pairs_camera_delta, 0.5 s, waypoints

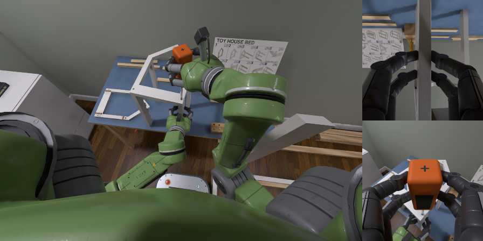R 3 -160 401, -41 -53 74, 88 -44 18, 34, tips 19 -22 144, 18 28 147, -18 27 146, -18 -24 143. L 3 -40 653, 12 -53 84, -99 -13 5, 10, tips 18 15 146, 18 -12 144, -18 -13 145, -18 13 146. Base. Camera 813, 0 -44 -90

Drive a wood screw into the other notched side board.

R: position x=+0 y=+0 z=+9 rotation rx=-1.1 ry=+1.1 rz=+0.5 grip=-14 thumb thumb_x=+0 thumb_y=+36 thumb_z=-20 index index_x=+0 index_y=-56 index_z=-39 middle middle_x=+0 middle_y=-54 middle_z=-37 ring ring_x=+0 ring_y=+50 ring_z=-31 | L: position x=+0 y=-1 z=+0 rotation rx=+0.0 ry=-0.1 rz=-1.2 grip=-10 thumb thumb_x=+1 thumb_y=-40 thumb_z=-27 index index_x=-1 index_y=+48 index_z=-38 middle middle_x=-1 middle_y=+50 middle_z=-43 ring ring_x=-1 ring_y=-50 ring_z=-43 | base forward=-1 left=-1 turn_left=+0.0
